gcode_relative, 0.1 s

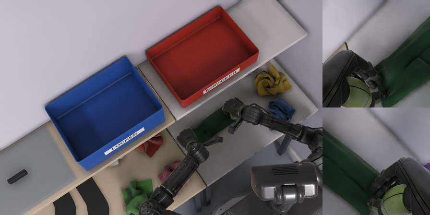R 474 -175 16, 4 -1 -100, 99 13 4, 8, tips 15 35 124, 20 58 126, 4 59 125, -13 59 121, -27 61 109. L 473 36 17, 4 0 -100, -99 13 -4, 8, tips 15 -35 124, 21 -58 125, 4 -58 125, -12 -59 122, -28 -61 109. Base. Camera -57 321 1932, 36 -13 -92, -55 -83 -10

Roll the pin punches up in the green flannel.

T1 G91 G1 X-0.4 Y-0.2 Z-0.1 A0.0 B0.0 C0.0 S17.7
T1 M100 (thumb) -0.1 -6.5 -0.4
T1 M100 (index) 0.0 6.0 0.0
T1 M100 (middle) 0.0 6.4 -0.2
T1 M100 (ring) 0.0 6.1 0.0
T1 M100 (little) -0.1 6.0 0.0
T2 G91 G1 X0.0 Y0.0 Z0.0 A0.0 B0.0 C0.0 S16.4
T2 M100 (thumb) 0.1 6.1 -0.5
T2 M100 (index) -0.1 -7.0 0.0
T2 M100 (middle) 0.0 -5.3 -0.5
T2 M100 (ring) 0.0 -5.5 0.0
T2 M100 (little) 0.0 -5.4 0.0
